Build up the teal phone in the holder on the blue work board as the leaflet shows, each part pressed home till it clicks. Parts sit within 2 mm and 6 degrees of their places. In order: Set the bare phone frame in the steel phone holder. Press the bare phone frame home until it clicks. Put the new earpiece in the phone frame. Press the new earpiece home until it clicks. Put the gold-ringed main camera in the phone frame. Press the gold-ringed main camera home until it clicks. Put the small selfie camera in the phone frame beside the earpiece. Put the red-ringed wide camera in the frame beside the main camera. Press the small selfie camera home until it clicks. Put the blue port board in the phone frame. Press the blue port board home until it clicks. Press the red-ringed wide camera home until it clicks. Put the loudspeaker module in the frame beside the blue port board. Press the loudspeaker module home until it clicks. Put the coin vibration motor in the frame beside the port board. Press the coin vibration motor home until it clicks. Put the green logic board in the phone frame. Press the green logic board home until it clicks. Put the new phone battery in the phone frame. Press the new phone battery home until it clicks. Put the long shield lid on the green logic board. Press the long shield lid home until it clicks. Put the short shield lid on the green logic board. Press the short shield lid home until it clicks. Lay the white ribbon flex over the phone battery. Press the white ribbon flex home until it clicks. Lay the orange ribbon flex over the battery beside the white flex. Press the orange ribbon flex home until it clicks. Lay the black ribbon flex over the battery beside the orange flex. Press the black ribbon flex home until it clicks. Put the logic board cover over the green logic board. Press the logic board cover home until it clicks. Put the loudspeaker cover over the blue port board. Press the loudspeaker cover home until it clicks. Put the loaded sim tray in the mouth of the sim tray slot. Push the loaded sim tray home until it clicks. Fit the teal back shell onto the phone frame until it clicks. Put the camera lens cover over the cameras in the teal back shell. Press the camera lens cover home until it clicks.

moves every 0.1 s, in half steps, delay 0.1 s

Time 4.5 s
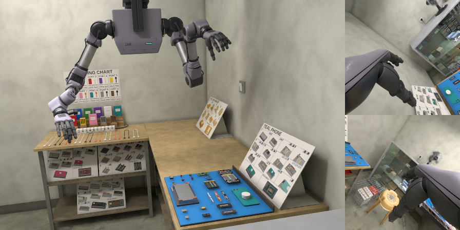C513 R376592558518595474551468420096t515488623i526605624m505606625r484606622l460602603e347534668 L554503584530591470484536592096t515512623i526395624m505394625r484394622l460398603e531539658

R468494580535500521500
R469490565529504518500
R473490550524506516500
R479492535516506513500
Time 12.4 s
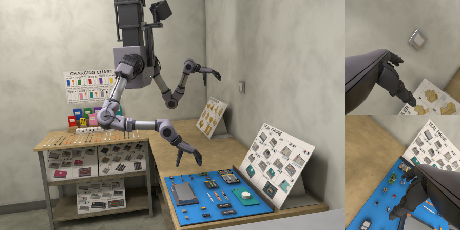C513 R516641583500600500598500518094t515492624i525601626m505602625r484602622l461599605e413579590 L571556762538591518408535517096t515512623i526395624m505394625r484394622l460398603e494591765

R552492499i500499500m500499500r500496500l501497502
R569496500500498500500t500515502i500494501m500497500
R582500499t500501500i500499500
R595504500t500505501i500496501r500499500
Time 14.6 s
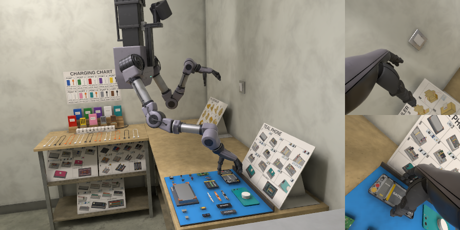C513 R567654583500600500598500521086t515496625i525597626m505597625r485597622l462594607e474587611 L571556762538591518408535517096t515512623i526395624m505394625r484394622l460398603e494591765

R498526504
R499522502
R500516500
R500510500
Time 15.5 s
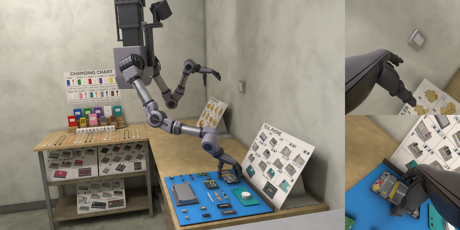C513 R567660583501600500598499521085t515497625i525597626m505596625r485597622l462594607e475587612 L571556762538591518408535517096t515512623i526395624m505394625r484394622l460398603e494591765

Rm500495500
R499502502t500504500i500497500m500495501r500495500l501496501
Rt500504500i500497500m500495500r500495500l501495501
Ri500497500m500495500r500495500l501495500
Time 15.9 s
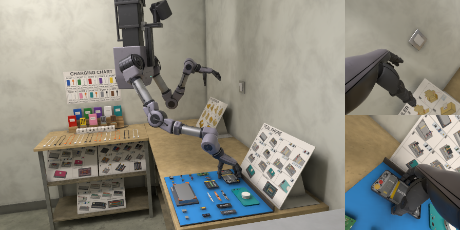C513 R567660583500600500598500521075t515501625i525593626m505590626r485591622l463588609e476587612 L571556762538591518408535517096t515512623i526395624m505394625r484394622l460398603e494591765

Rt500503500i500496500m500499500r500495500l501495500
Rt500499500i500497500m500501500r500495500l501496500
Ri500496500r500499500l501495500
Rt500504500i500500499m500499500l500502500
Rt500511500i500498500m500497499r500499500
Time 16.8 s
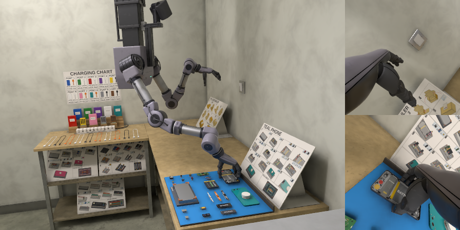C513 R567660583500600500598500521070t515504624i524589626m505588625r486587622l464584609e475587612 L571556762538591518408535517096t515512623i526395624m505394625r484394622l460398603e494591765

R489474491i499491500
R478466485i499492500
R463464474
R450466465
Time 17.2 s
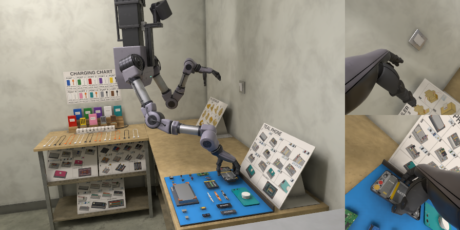C513 R563654581500600499598500521069t515503624i524588625m505588625r486587622l464583610e468589609 L571556762538591518408535517096t515512623i526395624m505394625r484394622l460398603e494591765

R434470454
R423474445502500501500
R417482443
R414486439
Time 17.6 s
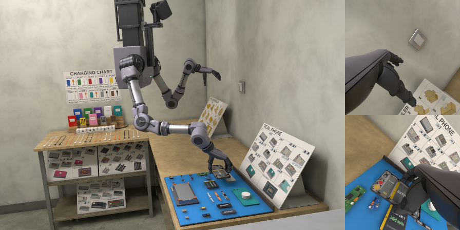C513 R549648571500600500598500521069t515503624i524588625m505588625r486587622l464583610e451588597 L571556762538591518408535517096t515512623i526395624m505394625r484394622l460398603e494591765

R411490438
R413496439
R411502438
R411506438
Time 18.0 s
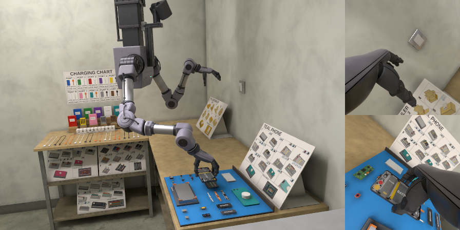C513 R530646558500600500598500521069t515503624i524588625m505588625r486587622l464583610e433578583 L571556762538591518408535517096t515512623i526395624m505394625r484394622l460398603e494591765

R416510440
R425514446
R438520456
R453524468
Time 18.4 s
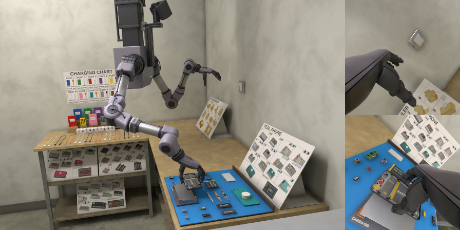C513 R512649546500600500598500521069t515503624i524588625m505588625r486587622l464583610e423568574 L571556762538591518408535517096t515512623i526395624m505394625r484394622l460398603e494591765

R471522482
R487518490
R495512496
R498506499
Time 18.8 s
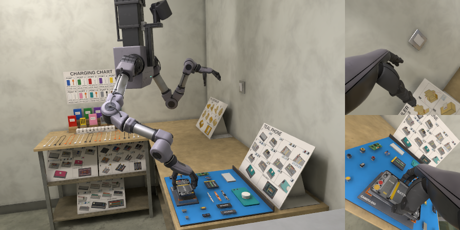C513 R507653543500600500598500521069t515503624i524588625m505588625r486587622l464583610e423568574 L571556762538591518408535517096t515512623i526395624m505394625r484394622l460398603e494591765

Rt502516500
hold
hold
hold
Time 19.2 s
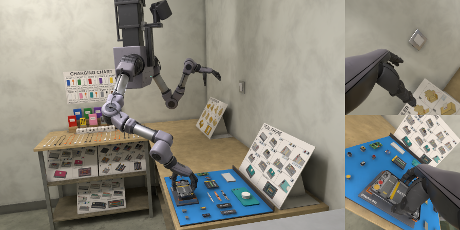C513 R507654543500600500598500521069t516503625i524588625m505588625r486587622l464583610e423568574 L571556762538591518408535517096t515512623i526395624m505394625r484394622l460398603e494591765

hold
R502506501
R504510502500498500500
R504510502
R502508501
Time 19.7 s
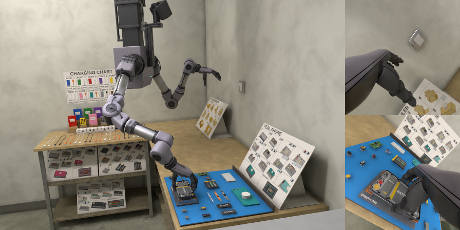C513 R507655543500600500598500522069t516503625i524588625m505588625r486587622l464583610e425570575 L571556762538591518408535517096t515512623i526395624m505394625r484394622l460398603e494591765

R500506500
R500504500t500512500i500494500m500496500
Rt500504500i500498500m500499500r500499500
Rt500499500i500501500m500501500r500501500
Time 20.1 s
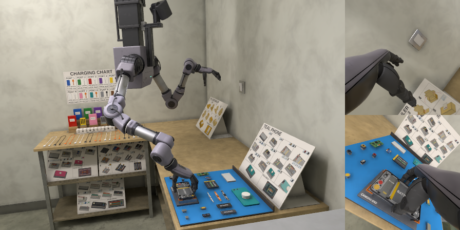C513 R507656543500600500598500522070t516503624i524588625m505588625r486587622l464583610e425570576 L571556762538591518408535517096t515512623i526395624m505394625r484394622l460398603e494591765

Rl500501500
Ri500501500m500501500r500501500l500502500
Rt501500500i500501500m500501500r500502500
Rt500497500i500503500m500503500r500504500l499503500
Rt500493500i501507500m500508500r499509500l499505499
Rl498507498
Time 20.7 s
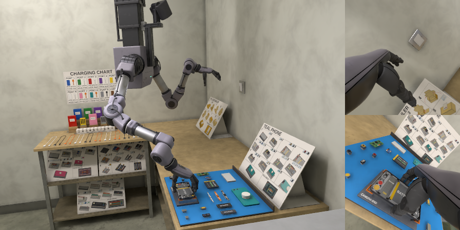C513 R507656543500600500598500522080t516498624i525593626m505592625r485592622l463587609e425570576 L571556762538591518408535517096t515512623i526395624m505394625r484394622l460398603e494591765

Rt499498500l499506498
R500498500l499504499
R500488500l499502499
R496478498t500501500l499503499
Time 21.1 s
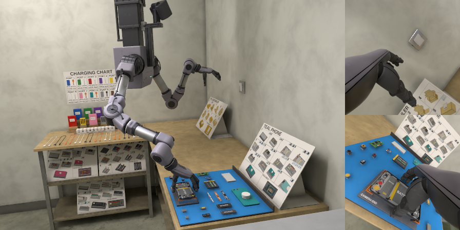C513 R507655543500600500598500522086t515496624i525597625m505597625r485597622l462594607e425570575 L571556762538591518408535517096t515512623i526395624m505394625r484394622l460398603e494591765

R476478497
R457482495
R444492495500502500500
R446498495
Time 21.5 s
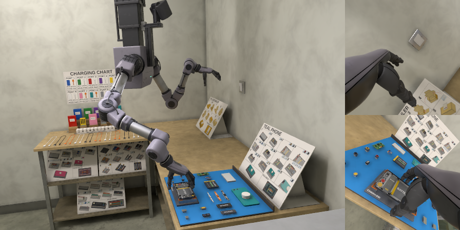C513 R499652542500600500598500521086t515496624i525597625m505597625r485597622l462596606e417560570 L571556762538591518408535517096t515512623i526395624m505394625r484394622l460398603e494591765

R464500498
R484500498
hold
R498500499
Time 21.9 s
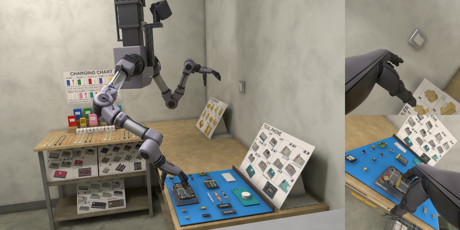C513 R494652542500600500598500521086t515496624i525597625m505597625r485597622l462596606e415556568 L571556762538591518408535517096t515512623i526395624m505394625r484394622l460398603e494591765

hold
hold
R502506501
R502512501
R499514502 L500500500
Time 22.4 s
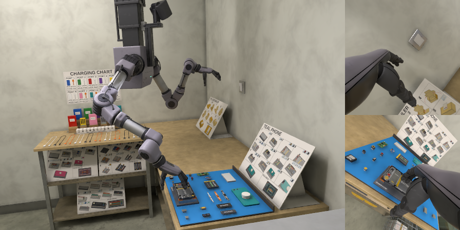C513 R494652542500600500598500521086t515496624i525597625m505597625r485597622l462596606e415557569 L571556762538591518408535517096t515512623i526395624m505394625r484394622l460398603e494591765

R497512501
R498514499
R498516499
R496520500
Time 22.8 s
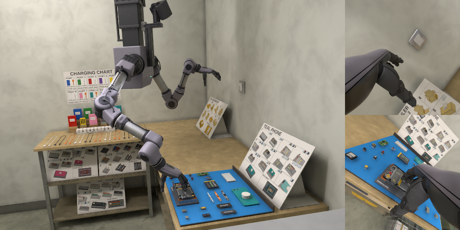C513 R494655542501600500598499521085t515496624i525597625m505596625r485597622l462596606e416560571 L571556761538591518408535517096t515512623i526395624m505394625r484394622l460398603e494591765

R493524501m500502501
R490522503
R492520503m500503502
hold
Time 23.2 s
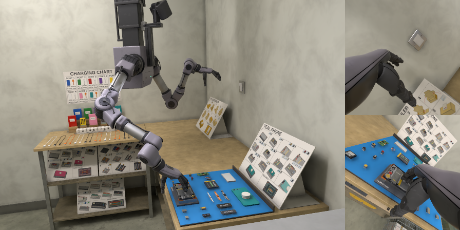C513 R494656542503600500598497522085t515496624i525597625m505596624r485597622l462596606e416560571 L571556761538591518408535517096t515512623i526395624m505394625r484394622l460398603e494591765

Rm500503503
hold
R493508501m500504503
R493498501
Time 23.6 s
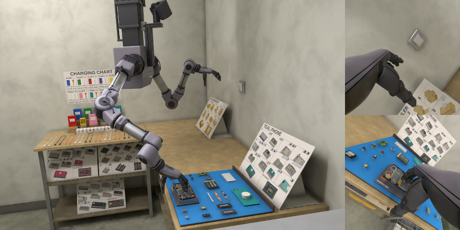C513 R495656542504600500598496522085t515496624i525597625m505596624r485597622l462596606e415560571 L571556761538591518408535517096t515512623i526395624m505394625r484394622l460398603e494591765

R495492502m500504503
R497486503
R500478500m500500499
R499474497m500498498
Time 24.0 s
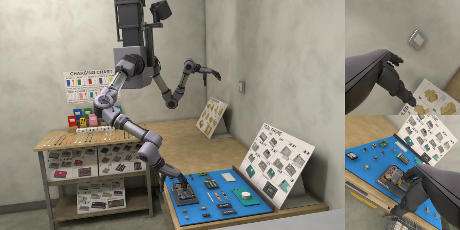C513 R494653542501600500598499521087t515496624i525597625m505600627r485597622l462596606e415556568 L571556762538591518408535517096t515512623i526395624m505394625r484394622l460398603e494591765

R500480500m500498498
R499486502
Rm500499500
hold
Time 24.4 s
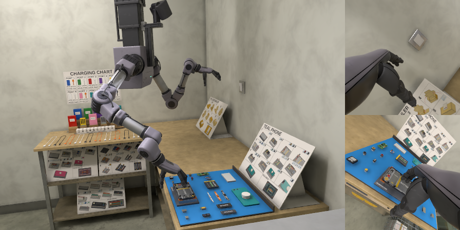C513 R493649542500600500598500521086t515496624i525597625m505598625r485597622l462596606e414551566 L571556762538591518408535517096t515512623i526395624m505394625r484394622l460398603e494591765

hold
hold
Rt500499500i500501500m500494499r500499500
Rt500496500i500504500m500472492r502482498l502492503
Rt500494499i501506500m500453471r504454482l507465502
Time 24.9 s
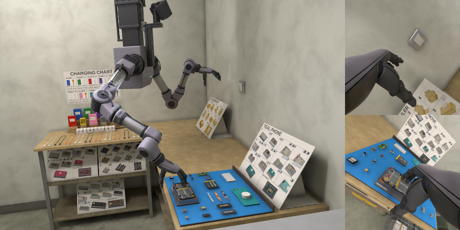C513 R493649542500600500598500521083t515495624i525599625m505586623r485592622l462594607e414551566 L571556762538591518408535517096t515512623i526395624m505394625r484394622l460398603e494591765

Rt500493498i500506499m500457455r504448457l511444481
Rt500495499r502466453l509454455
Rl503480455
Rm500498493r500498488l500499474
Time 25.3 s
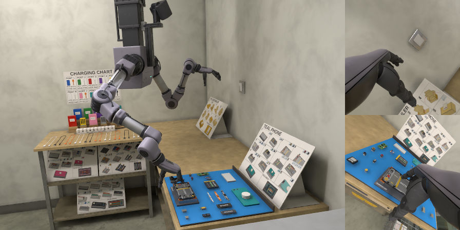C513 R493649542500600500598500521070t515487623i525601626m505543579r489539573l473536568e414551566 L571556762538591518408535517096t515512623i526395624m505394625r484394622l460398603e494591765

Rm500500495r500500494
R500498500t500503501i500501500r500501495l500500497
R502492505t500506502i500498500r500501497l500500499
R506488513500502500500t500509501i499494499
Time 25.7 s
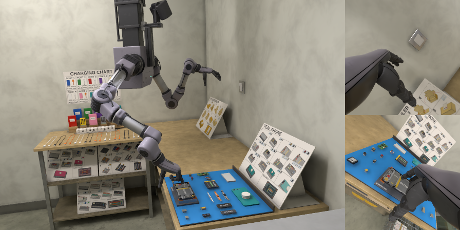C513 R494648542500600500598500521067t515490624i525600626m505543574r489540566l473537560e414551566 L571556762538591518408535517096t515512623i526395624m505394625r484394622l460398603e494591765

R509486525500504500500t500510501i499491500
R514488540500506500500t500510499i499491497
R517492548500506500500t500510494i499490493
R517498548500508500500t500510490i499490489
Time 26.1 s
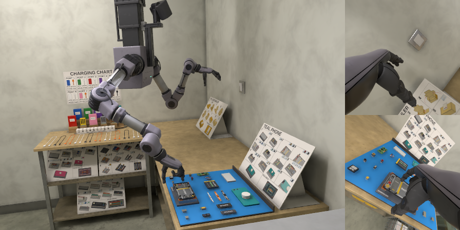C513 R496646550500600500598500517046t515504623i524586623m505543574r489540566l473537560e411550566 L571556762538591518408535517096t515512623i526395624m505394625r484394622l460398603e494591765

R519500549500508500500t500510487i499491487
R518502551500510500500t500509489i499491491
R518504551501510498500t500510493i499491495
R517506548501508498500t500510497i499490499
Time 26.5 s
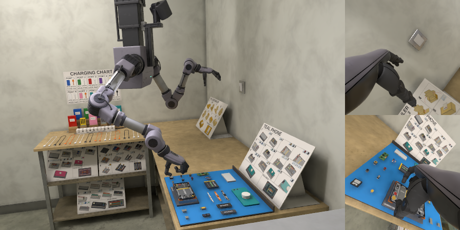C513 R500646560500600500599500511026t515517609i523574610m505543574r489540566l473537560e407559573 L571556762538591518408535517096t515512623i526395624m505394625r484394622l460398603e494591765

R518510546500508500500t500510499i499490500
R520512547500508500500t500510500i499495500
R518518546500508500500i499495500
R515522543500506500500t501496500i500498499
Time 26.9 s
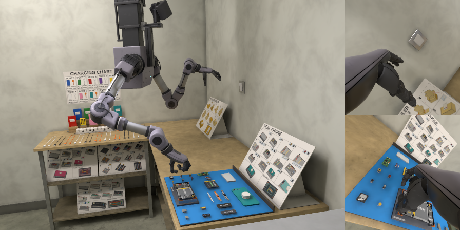C513 R504649570500600500600500505010t515529609i522564610m505543574r489540566l473537560e406571584 L571556762538591518408535517096t515512623i526395624m505394625r484394622l460398603e494591765

R514528536500506500500t500493500i500499500
R511532531t500497500i500499500
R508528518t500503500
R503520508t500505500
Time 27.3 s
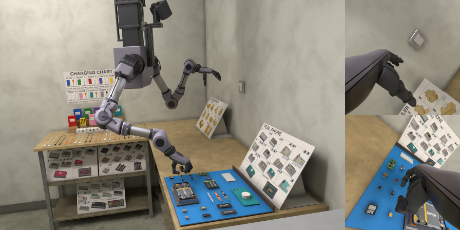C513 R507655577500600500600500502012t516526609i522562609m505543574r489540566l473537560e409581594 L571556762538591518408535517096t515512623i526395624m505394625r484394622l460398603e494591765

R499512502t500505500
Rt500502499i500497499m500500499l500500499
R500502500t500500499i500500501m500500499l500501500
Rt500499500i500500501m500500501
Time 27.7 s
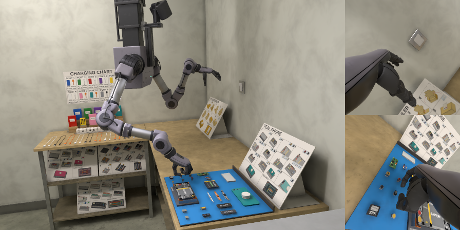C513 R507657577500600500600500502008t516529608i522561610m505543574r489540566l473538559e409582596 L571556762538591518408535517096t515512623i526395624m505394625r484394622l460398603e494591765

Rt500501500i500501500m500500501
hold
Rt500502500l500499500
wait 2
R499514502
R500524506
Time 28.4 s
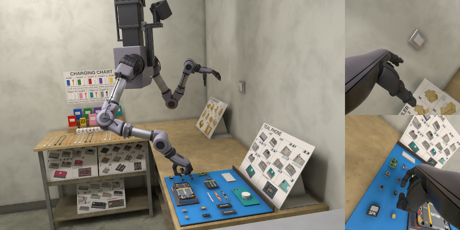C513 R507657577500600500600500502007t516531608i522562609m505543575r489540566l473537560e409582596 L571556762538591518408535517096t515512623i526395624m505394625r484394622l460398603e494591765

R501528507
R500522504498502499500
R500516500
R500510500500500500500
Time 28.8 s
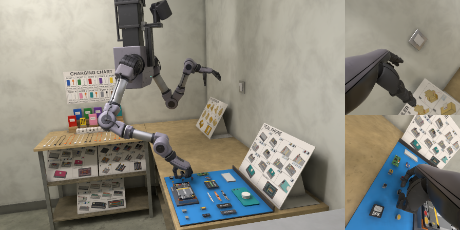C513 R507662578500600500600500501007t516531608i522562609m505543575r489540566l473537560e411585600 L571556762538591518408535517096t515512623i526395624m505394625r484394622l460398603e494591765

hold
R500500500
hold
Rt500503500i500497500
Rt500504500i500495500
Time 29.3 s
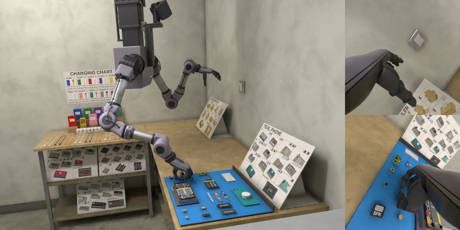C513 R507663578500600500600500502006t516531608i522561609m505543575r489540566l473537560e411585600 L571556762538591518408535517096t515512623i526395624m505394625r484394622l460398603e494591765

Rt500504500
Rt500503500i500495500
Rt500503500i500495500
Rt500500499i500498499m500500499r500500499l500500499
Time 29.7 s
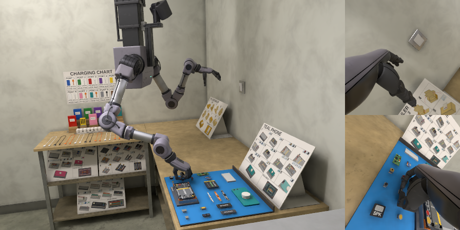C513 R507663578500600500600500502001t516534609i522557610m505543575r489540566l473537560e411585600 L571556762538591518408535517096t515512623i526395624m505394625r484394622l460398603e494591765

R498498499t500501498m500500497r500500497l500500498
R498490499l500500497
R502478496t501504499i500497499m500500497r500500497
R501468492m500500497r500501498l500501498
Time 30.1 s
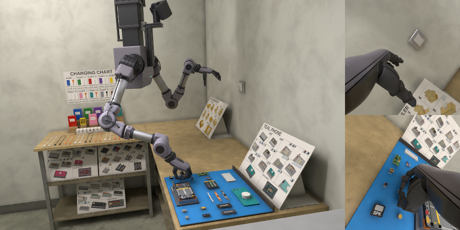C513 R507661578500600500600500502001t515534608i522556609m505544572r489540563l473537557e410584599 L571556762538591518408535517096t515512623i526395624m505394625r484394622l460398603e494591765

R499458480
R499454465
R500458446
R498474430500498500500
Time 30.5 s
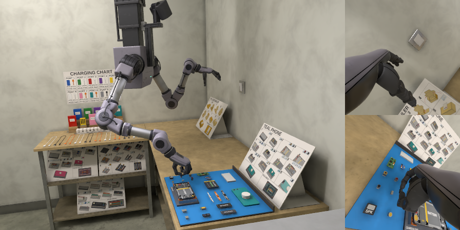C513 R507653572500600500600500502001t516534609i522556610m505544569r489541562l473538556e409576588 L571556762538591518408535517096t515512623i526395624m505394625r484394622l460398603e494591765

R499494428
R501514444
R501522466
R499520482
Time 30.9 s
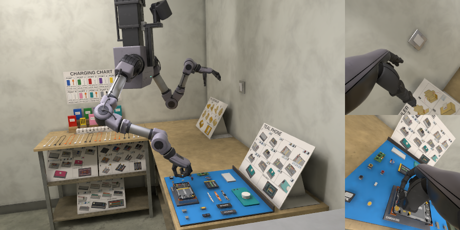C513 R507653559500600500600500502001t516534609i522556610m505544569r489541562l473538556e413572582 L571556761538591518408535517096t515512623i526395624m505394625r484394622l460398603e494591765

R499514493
R499510497
hold
R500502500
